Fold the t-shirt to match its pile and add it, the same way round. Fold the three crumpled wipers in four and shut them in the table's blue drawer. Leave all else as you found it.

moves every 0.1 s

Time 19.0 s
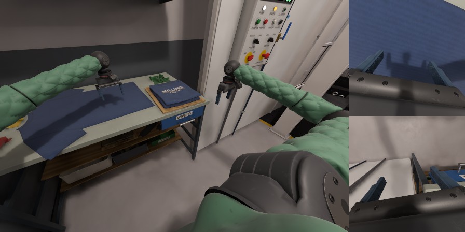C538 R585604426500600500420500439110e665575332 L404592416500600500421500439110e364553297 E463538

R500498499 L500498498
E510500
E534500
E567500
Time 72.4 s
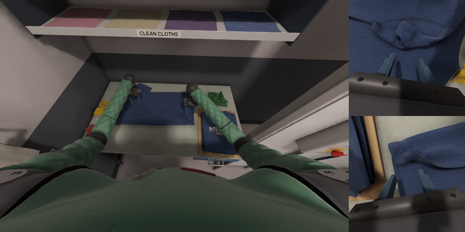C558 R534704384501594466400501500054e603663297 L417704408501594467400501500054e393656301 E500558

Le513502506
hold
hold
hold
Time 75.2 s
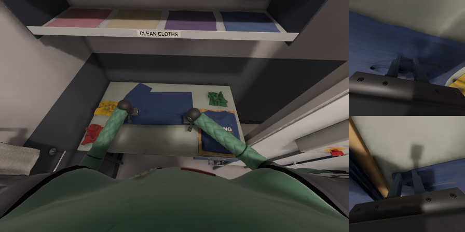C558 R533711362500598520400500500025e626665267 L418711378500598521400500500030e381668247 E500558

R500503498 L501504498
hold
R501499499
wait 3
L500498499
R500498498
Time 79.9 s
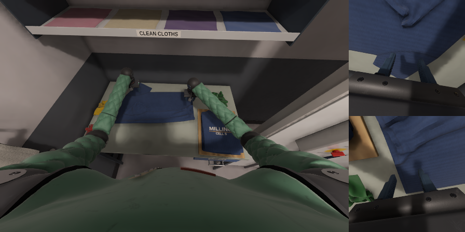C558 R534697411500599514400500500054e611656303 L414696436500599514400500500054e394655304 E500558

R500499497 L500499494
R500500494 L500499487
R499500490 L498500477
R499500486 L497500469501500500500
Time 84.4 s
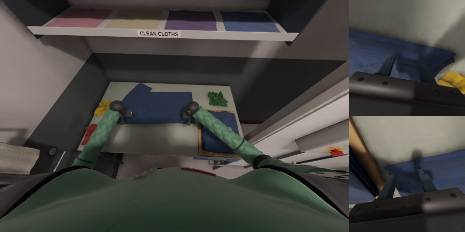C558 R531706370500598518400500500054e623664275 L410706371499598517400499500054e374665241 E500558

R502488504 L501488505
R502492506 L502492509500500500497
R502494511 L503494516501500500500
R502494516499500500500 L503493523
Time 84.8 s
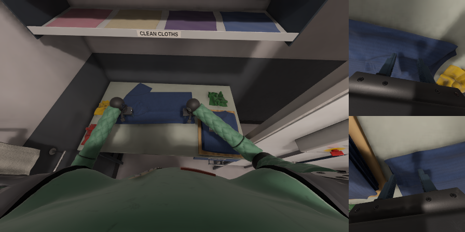C558 R532703373500598517400500500054e623663277 L410703375499598518400499500051e375665245 E500558

R503494521 L504494530501500500500
R503495524499500500500 L504494535501500500500
R504495528499500500500 L505494540502500500500
R505494530499500500500 L505493544
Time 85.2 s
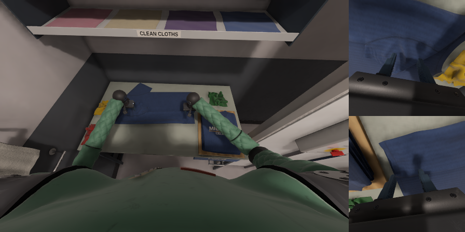C558 R533701385500599515400500500054e620662284 L412701392500598519400500500051e378666258 E500558

R505495531499500500500 L506494546502500500497
R505495533499500500497 L506494549
R505495535499500500500 L505494550502500500500
R505495535498500500500 L506494551502500500500
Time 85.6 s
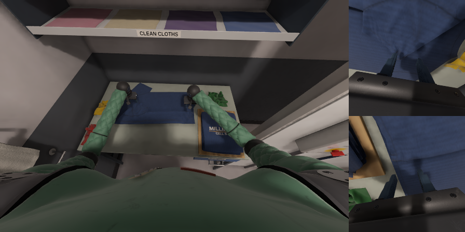C558 R534700399500599513400500500051e616660293 L413700412500598521400500500048e384664276 E500558

R505496534 L506495551503500500500
R505496533499500500500e488489529 L506495549503500500497
R505496532499500500500 L506495547
R505495530499500500500 L505495543502500501500
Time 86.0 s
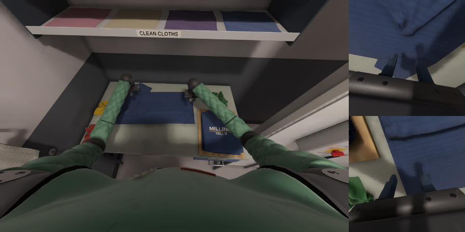C558 R536699413500599510400500500051e611656303 L415699433500597523400500500045e391659293 E500558

R504496526 L505496539
R504497524499500500500 L504496536502500500500
R503498520 L504496530
R502497517 L503496525502500500497
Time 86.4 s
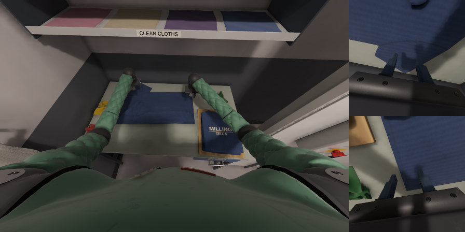C558 R537698422500600509400500500051e607652310 L417698447500597525400500500045e397654306 E500558

R502497511 L502497517
R502497507 L501497510
L501497504
hold
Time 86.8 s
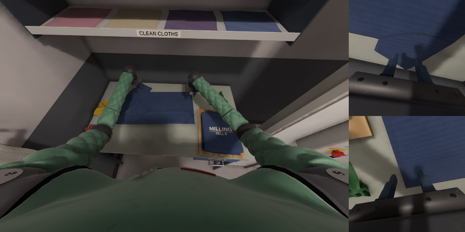C558 R537698425500600509400500500051e606651313 L417698451500597526400500500042e399651311 E500558

hold
hold
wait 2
Re489502503
R500498499e479510498
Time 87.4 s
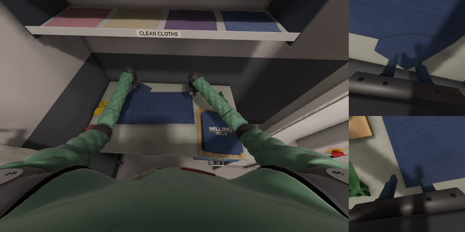C558 R537698425500600509400500500051e605652312 L417698451500597526400500500042e399652311 E500558

Re470516493
Re465517492
R500499499500500500500e464515493
Re464514493
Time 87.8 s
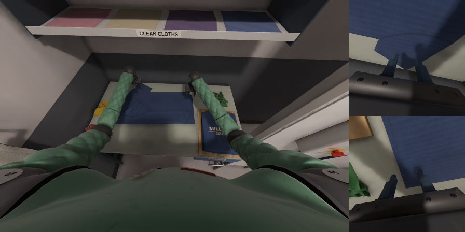C558 R537698425500600509400500500051e594659307 L417698451500597526400500500042e399652311 E500558

R501499499e471509497
Re483503501
hold
hold
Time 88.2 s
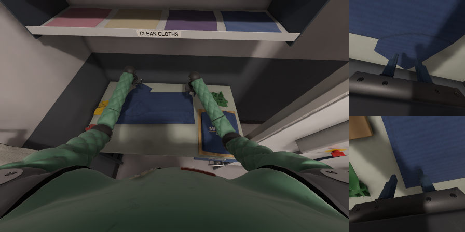C558 R538698425500600509400500500051e587662304 L417698451500597526400500500042e400652311 E500558

B501500500
B505501500
B512504500
B518506500
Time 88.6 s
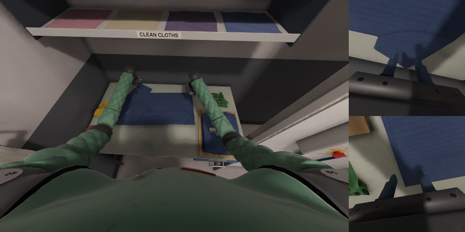C558 R537698426500600509400500500051e587662306 L417697452500596526400500500042e399652312 E500558

B522507500
B524507500
B523506500
B520506500
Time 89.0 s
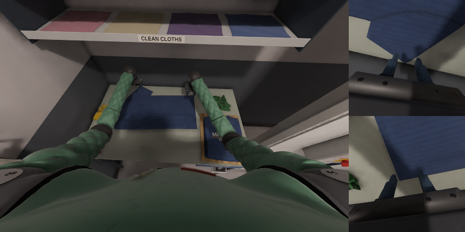C558 R538698425500600509400500500051e588662303 L417699451500597526400500500042e400651309 E500558

B513504500
hold
hold
hold
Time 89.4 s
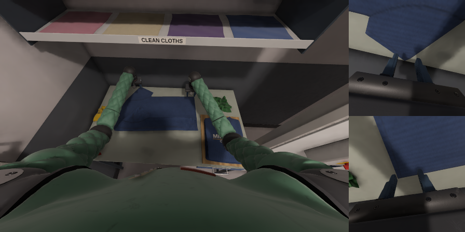C558 R538697424500600509400500500051e588663304 L417697450500597526400500500042e399652310 E500558

hold
hold
hold
hold
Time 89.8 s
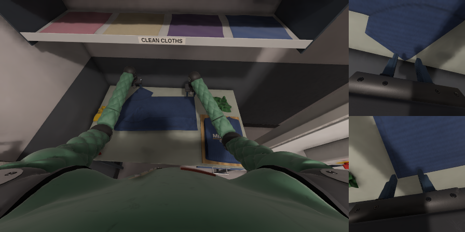C558 R537698425500600509400500500051e587662304 L417698451500597526400500500042e400651311 E500558

R501498498
hold
hold
hold
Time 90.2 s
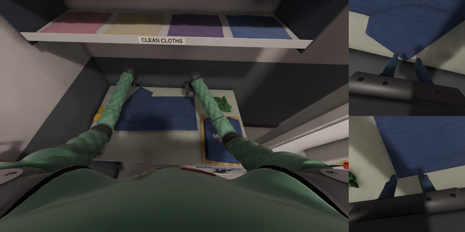C558 R537698425500600509400500500051e587663304 L417698451500597526400500500042e399652311 E500558

R501501501497500500500 L501500502
R501503504494500500500 L502502505
R502505507491500500500 L502506510
R503508510487500500500 L502509514
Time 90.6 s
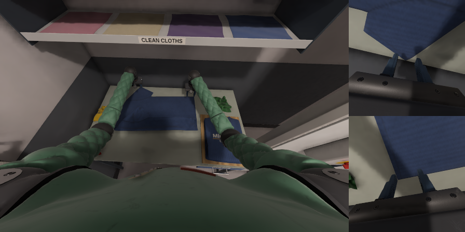C558 R538700427500600499400500500051e585660309 L417700454500597526400500500042e401651313 E500558

R503511511484500500500 L503510517
R503511512482500500500 L504511518
R504512511482500500500 L504512517
R503511510484500501500 L502511516
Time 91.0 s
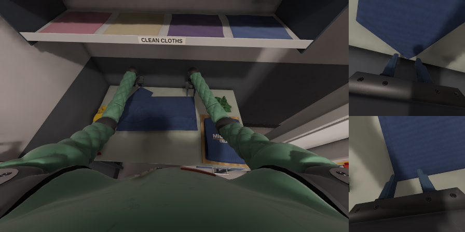C558 R539706432500596474400500500051e577651322 L418706462500597526400500500042e406647319 E500558

R502511507487500500500 L502511512
R501510504491500500500 L502509508
R501509500495500500500 L502509503
R502508498497500500500 L500507501
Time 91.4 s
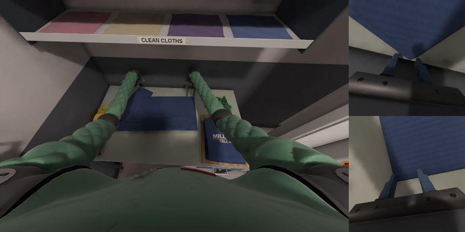C558 R539711434500592462400500500051e571643331 L419711465500597526400500500042e409644323 E500558

R501508498498500500500 L501507500
R501508499499500500500 L500507499
R500507499499500500500 L501506499
R501504499499500500493 L501504499500500500495
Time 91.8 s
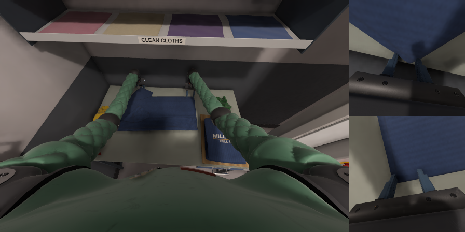C558 R539714434500591459400500500051e569641334 L419715466500597526400500500042e410644324 E500558

R499502499
R498502498500500500490 L501501499500500500490
R497502498500500500490
R497502498501500500490 L500500499500500501495
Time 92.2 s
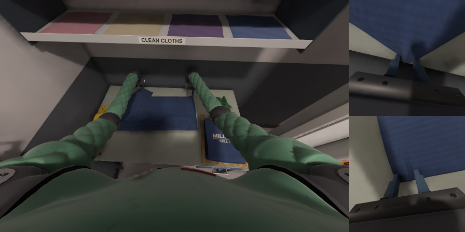C558 R538714435500591459400500500032e568640335 L419715466500597526400500500028e411644326 E500558

R497502498
R497502498500500501494 L501500499500500500495
R496502498
R496502498500500500493 L500501499500500500494
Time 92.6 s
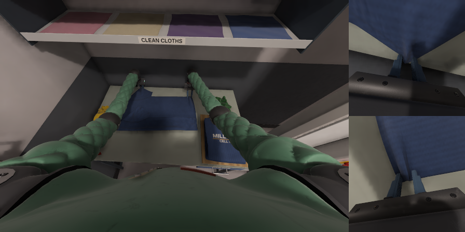C558 R537714435500591459400500499019e567640335 L419715466500597526400500500017e411643326 E500558

R495502498
R496502498501500500494 L500500498500500501495
R496502498
R496502498500501501494 L500501498500500501493
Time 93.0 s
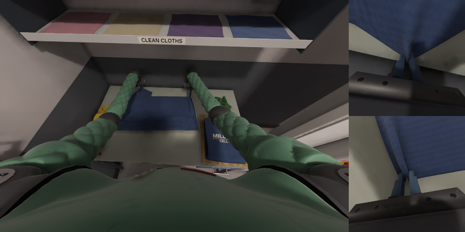C558 R535714435501591459400501499007e566640335 L419715466500597526400500501005e411643326 E500558

R495503498500501501494 L500501498500500500493
R497503497
R497503497
hold
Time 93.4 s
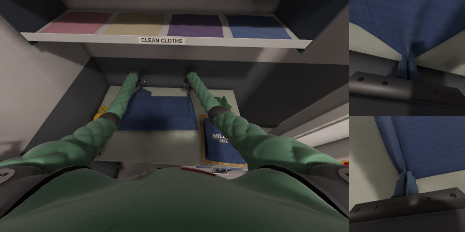C558 R534714435501591459400501500006e565639336 L419715466500597526400500501004e411643326 E500558

hold
hold
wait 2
R500501496502500501500 L500496495501499501500
R500498495503500501500 L500491491
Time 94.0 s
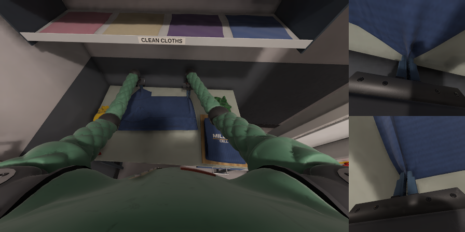C558 R534714434500592461400500500005e566640335 L419714465499596527400499500004e410644324 E500558

R500496493505500501500 L500485487502500500500
R500493492506500500500 L500479486503500500500
R501490492507500500500 L501478483504500500500
R501488493507500500500 L502475482504500500500
